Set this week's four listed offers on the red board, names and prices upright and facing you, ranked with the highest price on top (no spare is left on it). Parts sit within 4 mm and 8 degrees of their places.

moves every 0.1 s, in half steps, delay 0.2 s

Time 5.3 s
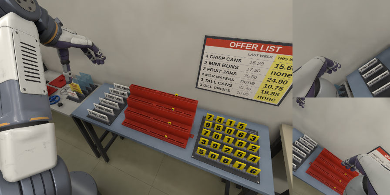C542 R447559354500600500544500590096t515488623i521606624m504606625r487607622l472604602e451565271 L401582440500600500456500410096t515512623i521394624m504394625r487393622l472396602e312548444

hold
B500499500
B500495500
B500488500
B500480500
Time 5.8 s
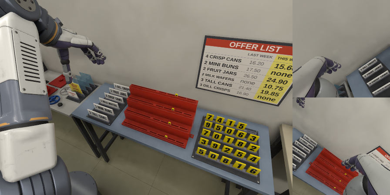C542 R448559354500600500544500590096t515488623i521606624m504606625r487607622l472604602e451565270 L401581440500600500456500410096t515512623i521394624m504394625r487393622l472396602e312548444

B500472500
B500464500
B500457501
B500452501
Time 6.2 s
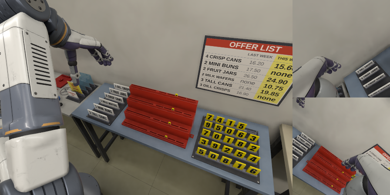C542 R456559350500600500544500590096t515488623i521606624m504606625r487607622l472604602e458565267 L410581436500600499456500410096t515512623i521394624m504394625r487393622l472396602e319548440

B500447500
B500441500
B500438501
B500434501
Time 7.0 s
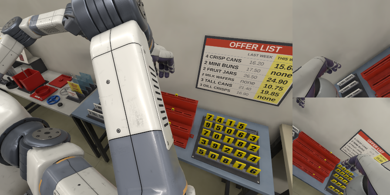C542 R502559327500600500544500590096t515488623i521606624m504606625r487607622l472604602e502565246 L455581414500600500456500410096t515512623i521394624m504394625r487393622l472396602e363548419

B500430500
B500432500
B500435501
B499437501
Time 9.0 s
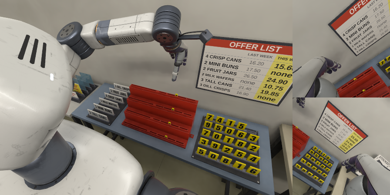C542 R574559293500600500544500590096t515488623i521606624m504606625r487607622l472604602e578564210 L527581379500600500457500410096t515512623i521394624m504394625r487393622l472396602e438548382

Ri502500500m501500500r500467498l502482507
Rm502500500r502438474l505451500
Ri502500500m502500500r502444453l507437475
Rr503467451l505454453
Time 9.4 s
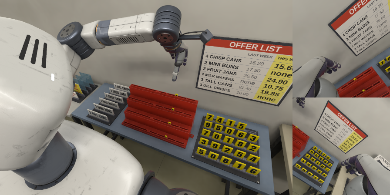C542 R574559293500600500544500590096t515488623i522605624m504606625r487586622l473595606e578564210 L527581379500600500457500410096t515512623i521394624m504394625r487393622l472396602e438548382

Rr502492471l503482460
Rl500499479
Rl501500496
Rr500501496l501501496
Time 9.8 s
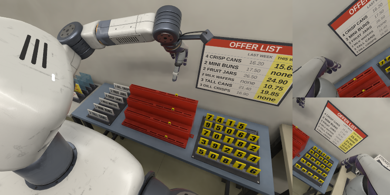C542 R574559293500600500544500590096t515488623i524605624m506606625r490540571l478538564e578564210 L527581379500600500457500410096t515512623i521394624m504394625r487393622l472396602e438548382

Li501500500r500507501l500501500
Rr500500498l500500499 Li502500500m501500500r500533498l502518507
Rr500500499l500500499 Lm502500500r502562474l505549500
Li502500500r502556453l507563475
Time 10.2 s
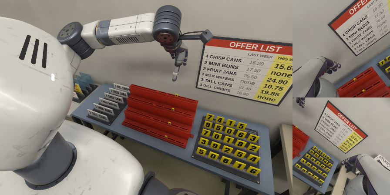C542 R574559293500600500544500590096t515488623i524605624m506606625r490540567l479539560e578564210 L527581379500600500457500410096t515512623i522395624m504394625r487397622l472397603e438548382

Lr503533451l505546453
Lr502508471l503518460
Ll500501479
Rl500500501 Ll501500496
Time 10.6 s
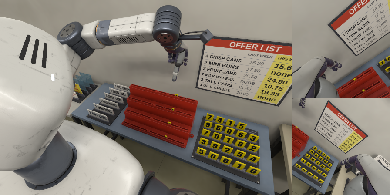C542 R574559293500600500544500590096t515488623i524605624m506606625r490540566l479539559e578564210 L527581379500600500457500410096t515512623i524395624m506394625r490460575l478463572e438548382

R501506502t500510501i500486501m500489500 L495504504t500490501i500514501m500511500r500499496l501499496
R504518507t500512501i500485501m500488500 L487510509t500488501i500515501m500512500
R507538515t500513501i500487500m500488500 L469522519t500487501i500513500m500512500l500499498
R512564524t500512500i500489500m500488500e493522485 L448536531t500488500i500511500m500512500
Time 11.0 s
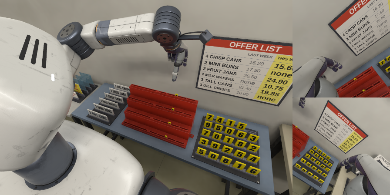C542 R574560293500600500544500590091t515493624i524597626m506601625r490540566l479539560e578565210 L526582379500600500457500410091t515507624i524403626m506399625r490460568l479461561e437548382

R516586531t500513500i500488500m500488500e475510464 L430550541t500487500i500512500m500512500
R519600534502500499500t500512500i500488500m500488500 L418556546t500488500i500512500m500512500
R520608536t500512500i500489500m500488500 L412560548t500488500i500511500m500512500
R521610537t500511500i500488500m500488500 L412560551t500489500i500512500m500512500e401538519
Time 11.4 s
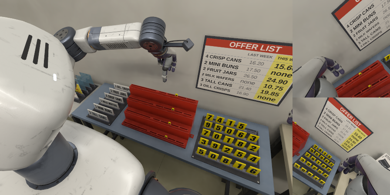C542 R578575298499600500544501590060t515508624i524582626m506585625r490540566l479539560e577569207 L515590386500600500457500410060t515491624i524418626m506415625r490460567l479461560e427553387

R524610540502500499500t500510500i500495500m500488500 L415560551502500499500t500490500i500505500m500512500
R524608540t500509500i500494500m500495500 L416560550t500491500i500506500m500505500
R522608539503500497500t500503500m500495500 L414562550t500497500m500505500
R521608537t500503500 L414560550501500502500t500497500
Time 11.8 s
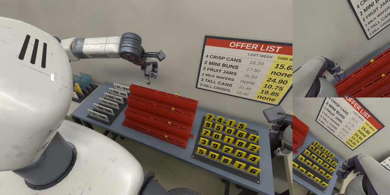C542 R582598306500600500544500590035t515521624i524571626m506571626r490540566l479539560e573568203 L497603397501600500457501410035t515479624i524429626m506429625r490460567l479461560e406561391

R521610537m500497499r500500499l500500499 L414562550m500503499r500500499e408536484
R522608539t501508499i499496499m500495499r500500498l500500498 L415562548t501492499i499504499m500504499r500500498l500500498e407532477
R524608537504500499500t500502500i500498500m500499500r500500499l500500499 L416560550502500499500t500498500i500501500m500501500r500500499l501500500
R522610539i500501500l500500501 L415560551l500500501
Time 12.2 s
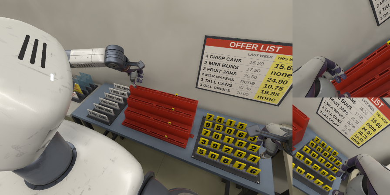C542 R586620314500600501543499590028t515525624i524567626m506568625r490540566l479539560e577568207 L479616407500600501457501410028t515475624i524433626m506433625r490460566l479461560e386570390

R521610537i500502500r500500501l500500501 L414562550i500498500r500500501l500500501
R521610537 L414562550
R521608534 L416562550i500499500
R517602530 L418564552503502500500e441514461
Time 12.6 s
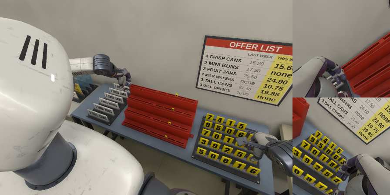C542 R591643322501600503543497590025t515527624i523567625m506567625r490540566l478539560e584574217 L461629417501600502457502410025t515473624i524433625m506433625r490460566l479461560e369578383

R512584521 L419564550
R508560512 L416564550
R504534505 L416568550
L419568550
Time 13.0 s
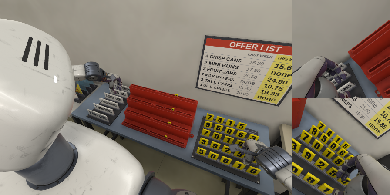C542 R594663328501600503543497590025t515527625i523567625m506567625r490540566l478539560e590583227 L444642428501600503456503410025t515473624i524432625m506433625r490460566l479461560e356582375

R500504500 L424570546
L434570540
L451564531
L472548519
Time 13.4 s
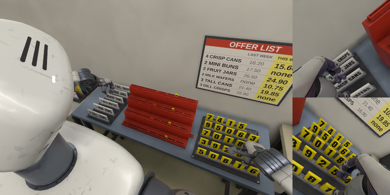C542 R595666328501600503544497590025t515527625i523567625m506567625r490540566l478539560e590585228 L427657438501600503456503410025t515473624i524432625m506433625r490460566l479461560e351586370

L488530508
hold
hold
hold
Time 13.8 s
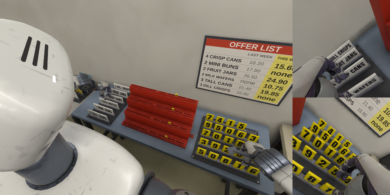C542 R595666328501600503544497590025t515527625i523567625m506567625r490540566l478539560e590585228 L422666442501600503456503410025t515473624i524432625m506433625r490460566l479461560e350588369

hold
R500514500502502499500t500506500i500496500m500495500
R500530500
R497544500m500495500
R498548501t500505500i500496500m500495500
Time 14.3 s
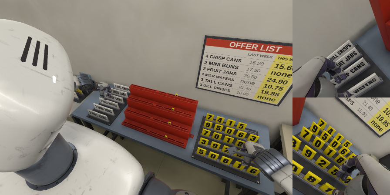C542 R595666328502600503544496590024t515527625i523567625m506566625r490540566l478539560e590585229 L422665442501600503456503410025t515473624i524432625m506433625r490460566l479461560e351588369

R500538500t500505500i500496500m500495500
R500522500i500496500m500495500
Rt500505500i500496500m500495500
Rt500505500i500496500m500495500
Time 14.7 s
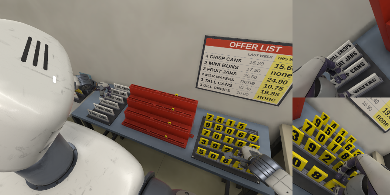C542 R594675328502600503544496590011t515535625i523561625m506559625r490540566l478539560e591589231 L422665442501600503456503410025t515473624i524432625m506433625r490460566l479461560e351588369

Rt500505500i500496500m500495500
Rt500500499i500495500m500500499
Ri500495500
Rt500506498i500499499m500497498
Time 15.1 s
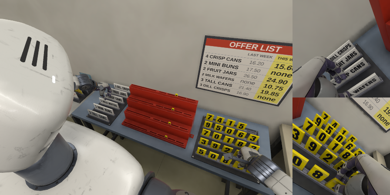C542 R594676328502600504544496590003t515538625i523557625m506555626r490540566l478539560e591589232 L422665442501600503456503410025t515473624i524432625m506433625r490460566l479461560e351588369

R500488500t501512497i500499499m500494498r500500498l500500498
R500472500m500495499r500500497l501500497
R500448500t500510498i499498499
R498432501t500508498i499496499m500494498r500500497l501501497
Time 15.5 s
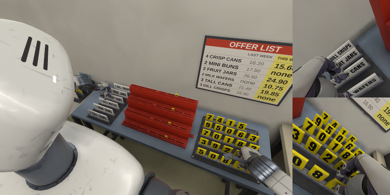C542 R594676328502600504544496590003t515538625i524556625m506555625r490540566l478539559e591589231 L422665442501600503456503410025t515473624i524432625m506433625r490460566l479461560e351588369

R491432505r500500497
R478444511
R450462527r500501498l500501498
R421476543
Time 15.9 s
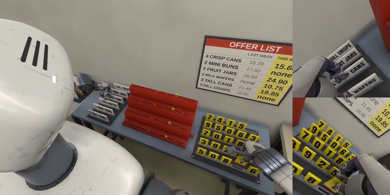C542 R594663328502600504544496589002t516539625i524556626m507555626r490540562l479540555e590585228 L422665442501600503456503410025t515473624i524432625m506433625r490460566l479461560e351588369

R403486553e518540564
R399494554r499501499
R398496556
R396502554
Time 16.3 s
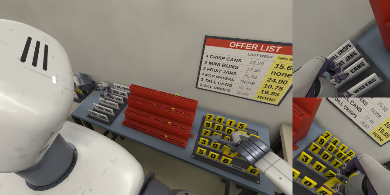C542 R579657336502600504544496589002t516539625i524556626m507555626r491541560l479541554e592589235 L422665442501600503456503410025t515473624i524432625m506433625r490460566l479461560e351588369

R395504555
R398506556
R396508557
R398510556
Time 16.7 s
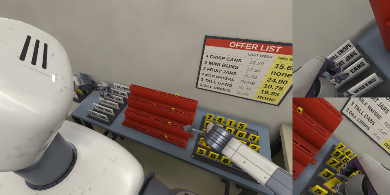C542 R558657348502600504544496589002t516539625i524556626m507555626r490541559l479541554e594602255 L422665442501600503456503410025t515473624i524432625m506433625r490460566l479461560e351588369

R396514554
R396516554
R398516556
R399516554
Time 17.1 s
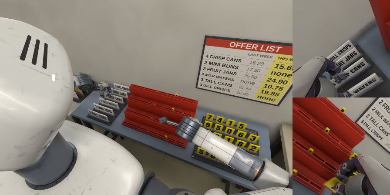C542 R536659359502600504544496589002t516539625i524556626m507555626r490541559l479541554e587615279 L422665442501600503456503410025t515473624i524432625m506433625r490460566l479461560e351588369

R396518554e431518601
R398520553e436488604
R410522548e444470595
R426526539e448470578
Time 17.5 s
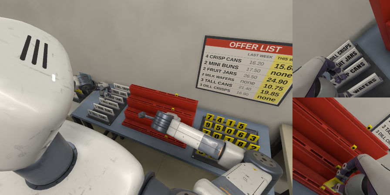C542 R515663371502600503544496590002t516539625i524556626m507555626r490541559l479541554e573622301 L422665442501600503456503410025t515473624i524432625m506433625r490460566l479461560e351588369

R451524526e462478551
R475522514e480488525
R491514505
L502500499
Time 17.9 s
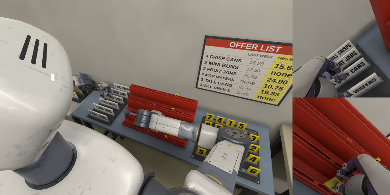C542 R499668379502600503544496589002t516539625i524556626m507555626r490541559l479541554e562617318 L422666442501600503456503410025t515473624i524432625m506433625r490460566l479461560e351588369

hold
hold
hold
hold
R500500500500492497500
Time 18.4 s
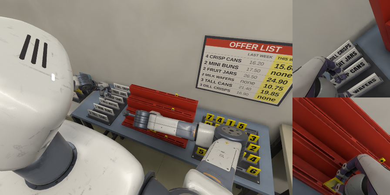C542 R498670380502600504544496590002t516539625i524556626m507555626r490541559l479541554e561616319 L422666442501600503456503410025t515473624i524432625m506433625r490460566l479461560e351588369

R499500498499486493500
R499502498
R500504500500496497500
R500506500
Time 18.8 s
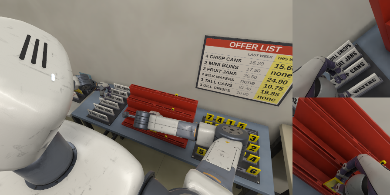C542 R498670380505600504539495592002t516539625i524556626m507555626r490541559l479541554e561616319 L422665442501600503456503410025t515473624i524432625m506433625r490460566l479461560e351588369

R500508500
R500512500
R500516500
R500516500
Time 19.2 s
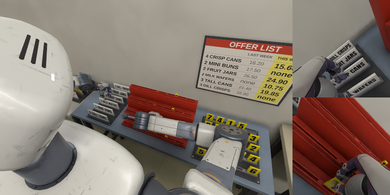C542 R498671380505600504538494592002t516539625i524556626m507555626r490541559l479541554e561616319 L422665442501600503456503410025t515473624i524432625m506433625r490460566l479461560e351588369

R500512500
R500506500
hold
hold
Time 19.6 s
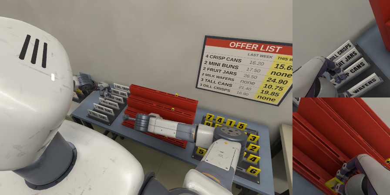C542 R498674380505600504538494592002t516539625i524556626m507555626r490541559l479541554e561617319 L422665442501600503456503410025t515473624i524432625m506433625r490460566l479461560e351588369

R500500500t500504499i500499499m499497498
R499498498t499500500i500499500m500499500
R499492496t500498500i500502500m500502500
R499486496t500496500i500504500m500504500
R502470493t500490499i501510499m500511499r500500502l500499501
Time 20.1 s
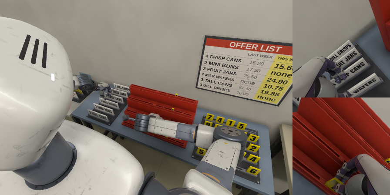C542 R497674379505600504538494592004t516537625i524557626m507555626r490541559l479541554e561617319 L422666442501600503456503410025t515473624i524432625m506433625r490460566l479461560e351588369

R508460488t500488499i500511500m500512499r500499504
R532466476t500491499i499507500r500499505l500499502
R561480464t499496500i499503500m500504500r500499504
R585492454498502501500m499500500r500500502l500500502
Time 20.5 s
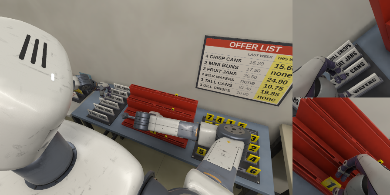C542 R499668377505600504538494592024t516528625i524566625m507566625r490541562l478540555e562614319 L422666442501600503456503410025t515473624i524432625m506433625r490460566l479461560e351588369

R598496448498504501500t500501500r500500502
R602500447500504503500l500500502
R603500449500504503500
R603500449l500500502
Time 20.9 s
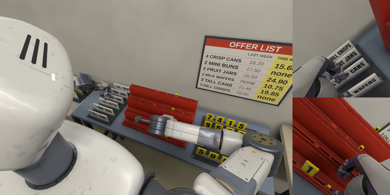C542 R516666367505600504540495592027t515526625i524568625m506567625r490540565l478540557e576610306 L422665442501600503456503410025t515473624i524432625m506433625r490460566l479461560e351588369

R601500449498504501500
R602502447l501500501
R602502447500504503500
R603502449
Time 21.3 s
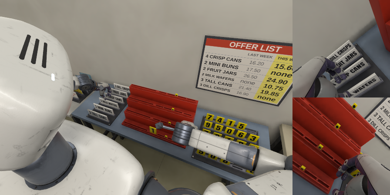C542 R538666357503600503542496591026t515526624i524568625m506567625r490540566l478540559e589604284 L422666442501600503456503410025t515473624i524432625m506433625r490460566l479461560e351588369

R603504449500504503500l500499501
R595506451
R582510457
R558516472
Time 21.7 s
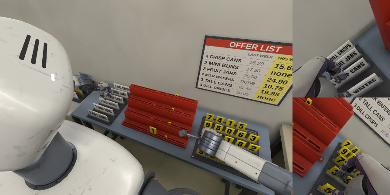C542 R559667346501600503544497590026t515526624i524568625m506567625r490540566l479539559e595596260 L422665442501600503456503410025t515473624i524432625m506433625r490460566l479461560e351588369

R530518485
R510514497
hold
hold
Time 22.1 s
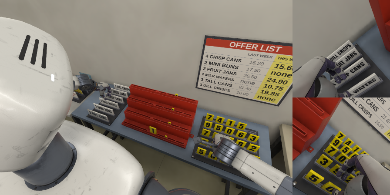C542 R569670340501600503544497590026t515526624i524568625m506567625r490540566l478539560e595592248 L422665442501600503456503410025t515473624i524432625m506433625r490460566l479461560e351588369

hold
R499508498t500505500i500496500m500495500
R499518498
R500526500t500505500i500496500m500495500
R501528502t500504500i500495500m500495500
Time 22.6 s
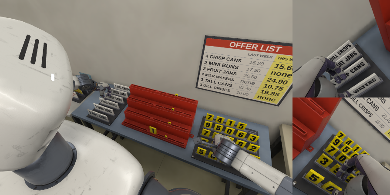C542 R569670340501600503545497589025t515527624i524567625m506567625r490540566l478539560e595593248 L422665442501600503456503410025t515473624i524432625m506433625r490460566l479461560e351588369

R500522500t500504500m500495500
R500514500t500504500i500495500m500495500
Rt500505500i500495500m500495500
Rt499505500i500495500m500495500
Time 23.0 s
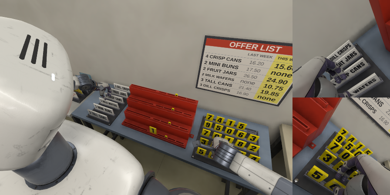C542 R569676340501600503544497590012t515533625i524561625m506560625r490540566l478539560e594595249 L422666442501600503456503410025t515473624i524432625m506433625r490460566l479461560e351588369

Rt499505500i500495500m500495500
Rt499500500i500495500m500499500
Rt500502499i500497500m500499499
R502498499t501507498i499498499m500497498r500500499l501500499
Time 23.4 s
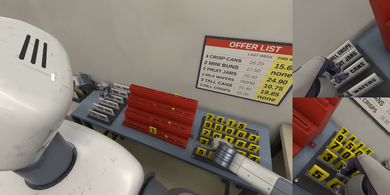C542 R569676340501600503544497590004t515537625i524556626m506555626r490540566l478539560e594595250 L422665442501600503456503410025t515473624i524432625m506433625r490460566l479461560e351588369

R502488499t501510497m500496498r500500497l501500497
R500474500
R500450500t500508498i499497499r500500497
R498432501t500507498r500500497l500500498
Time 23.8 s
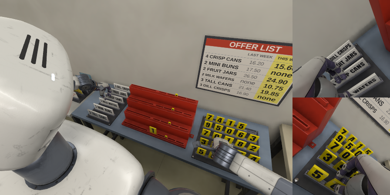C542 R569676340501600503544497590003t515537625i524555626m506555626r490540565l479539559e594595249 L422666442501600503456503410025t515473624i524432625m506433625r490460566l479461560e351588369

R491432505l500501498
R481442511
R454462526r500501498l500501498
R427478541e506512579
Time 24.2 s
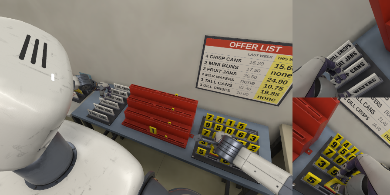C542 R569663341501600503545496589002t515538625i523555626m506555626r490540561l479539556e595591246 L422665442501600503456503410025t515473624i524432625m506433625r490460566l479461560e351588369

R407490551
R400500556502500499500
R398508556
R398514556
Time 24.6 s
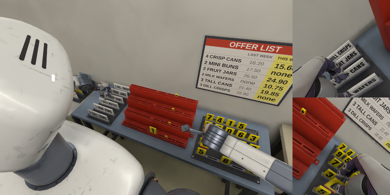C542 R556658348501600503545497589002t515538625i523555626m506555626r490541559l478540554e595593260 L422665442501600503456503410025t515473624i524432625m506433625r490460566l479461560e351588369

R400516556
R402518554
R402520554
R403522553
